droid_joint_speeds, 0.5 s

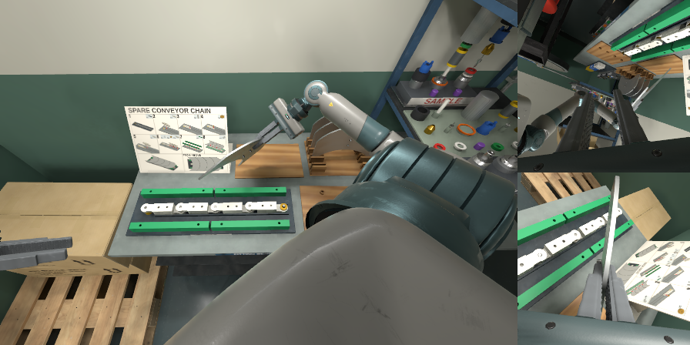R joints -6 52 12 106 -86 75 89, 505 -404 273, 36 67 -65, 90 -7 43, 6. L joints 92 48 -125 89 -10 67 92, 509 165 354, -42 -83 -37, 86 -22 -47, 30. Torso joints 891. Base. Head -43 54. Camera 109 -51 845, 42 -40 -81, -68 -73 0

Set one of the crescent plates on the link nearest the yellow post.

[0.07, -0.51, -0.20, -0.03, -0.18, -0.38, -0.69, 1.00, -0.64, 0.01, 0.15, -0.27, 0.70, -0.16, 0.14, 0.77, 0.013, 0.000, 0.000, 0.000, 0.00, 0.00]
